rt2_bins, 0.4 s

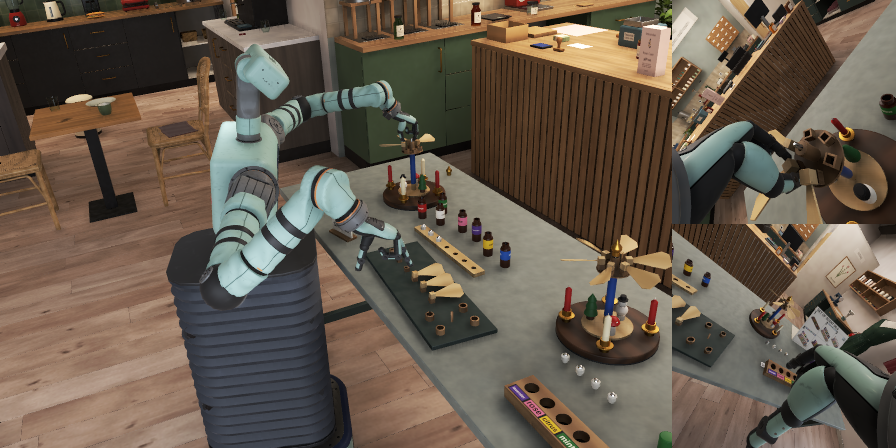R 320 -545 311, 0 0 -100, 100 -8 0, 61, tips 13 -10 103, 13 89 104, 5 36 63. L 542 429 202, -3 2 -100, -98 -19 2, 10, tips 13 -23 104, 14 -55 106, 5 -37 56. Base. Camera 207 -1564 928, 3 89 -45, 99 -8 -10

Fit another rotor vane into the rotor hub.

0 133 138 119 128 128 144 114 128 137 129 128 118 129 128 128 128 128 128 131 128 128 128 221 128 128 128 127 128 127 128 128 130 128 128 128
